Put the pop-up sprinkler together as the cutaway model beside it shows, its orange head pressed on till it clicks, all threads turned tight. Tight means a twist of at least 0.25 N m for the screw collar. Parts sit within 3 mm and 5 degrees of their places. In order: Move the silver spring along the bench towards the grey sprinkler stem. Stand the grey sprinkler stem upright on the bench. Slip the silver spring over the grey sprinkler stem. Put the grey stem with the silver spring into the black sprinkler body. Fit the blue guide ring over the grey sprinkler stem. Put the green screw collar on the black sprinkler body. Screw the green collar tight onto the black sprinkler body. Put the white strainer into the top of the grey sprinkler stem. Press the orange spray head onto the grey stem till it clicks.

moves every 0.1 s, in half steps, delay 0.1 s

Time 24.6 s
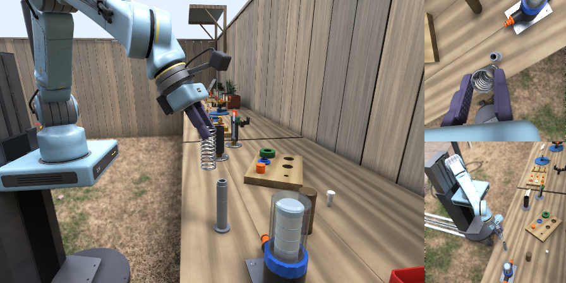C517 R499531351550586487475500403029e412455399

hold
hold
R518504496
R534510491
R531514491
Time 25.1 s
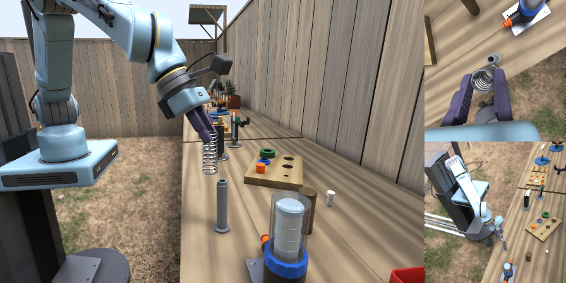C517 R501532349550585487475500403029e414456398

R517512493
R508518497500500500500
R503528499
R500538500
R497548501
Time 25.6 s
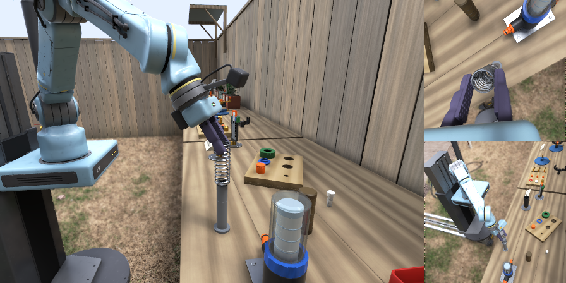C517 R506538348550586487475500403029e418461396

R500566500
R500578500
R500576500
R500562500
R500544500e505522482
